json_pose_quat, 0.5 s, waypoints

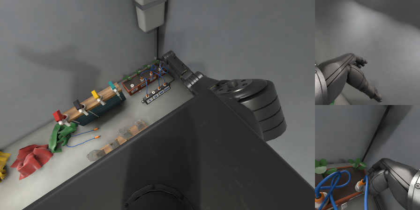R 628 -420 130, 19 20 -96, 74 -68 0, 17, tips 12 19 105, 13 60 105, 5 36 62, -8 33 54, -18 34 48. L 435 281 710, 77 -56 -31, -60 -80 -3, 81, tips 13 10 103, 18 -89 104, 3 -89 105, -11 -90 102, -24 -88 86. Base. Head -34 66. Camera 103 -33 783, 34 -23 -91, -56 -83 0
{"right": {"position": [0.628, -0.420, 0.130], "rotation": [0.057, -0.906, -0.399, -0.128], "gripper": 0.017, "thumb": [0.012, 0.019, 0.105], "index": [0.013, 0.060, 0.105], "middle": [0.005, 0.036, 0.062], "ring": [-0.008, 0.033, 0.054], "little": [-0.018, 0.034, 0.048]}, "left": {"position": [0.435, 0.281, 0.710], "rotation": [0.172, 0.764, -0.263, 0.563], "gripper": 0.081, "thumb": [0.013, 0.010, 0.103], "index": [0.018, -0.089, 0.104], "middle": [0.003, -0.089, 0.105], "ring": [-0.011, -0.090, 0.102], "little": [-0.024, -0.088, 0.086]}, "base": [0.000, 0.000, 0.000], "head": [-0.593, 1.148]}

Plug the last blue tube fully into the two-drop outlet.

{"right": {"position": [0.625, -0.424, 0.138], "gripper": 0.018, "thumb": [0.012, 0.017, 0.105], "index": [0.013, 0.062, 0.105], "middle": [0.005, 0.037, 0.062], "little": [-0.018, 0.033, 0.050]}, "left": {"position": [0.435, 0.280, 0.710]}}
